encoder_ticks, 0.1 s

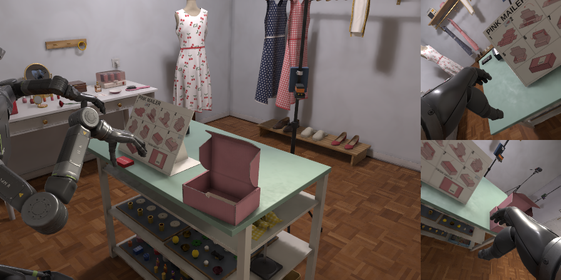R joints 61 45 -32 122 52 -91 35, 500 -198 992, 17 5 -98, 95 27 18, 84, tips 15 -3 124, 21 96 125, 4 96 125, -12 97 122, -28 97 106. L joints 122 92 -105 135 52 -77 67, 420 395 980, 19 8 -98, -91 -36 -21, 84, tips 15 3 124, 21 -96 126, 4 -96 125, -12 -97 122, -28 -97 106. Torso joints 228. Base. Camera 381 -1363 1516, 32 87 -37, 94 -35 0
2740,2563,1685,3441,2637,1007,2441,84,15,-3,124,21,96,125,4,96,125,-12,97,122,-28,97,106,3435,3093,849,3579,2644,1172,2811,84,15,3,124,21,-96,126,4,-96,125,-12,-97,122,-28,-97,106,228,0,0,2048

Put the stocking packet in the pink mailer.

2740,2563,1684,3441,2636,1007,2441,84,15,-2,124,21,96,125,4,96,125,-12,97,122,-27,97,106,3434,3093,849,3579,2644,1172,2811,84,15,3,124,21,-96,126,4,-97,125,-12,-97,122,-28,-97,106,228,-1,39,2016
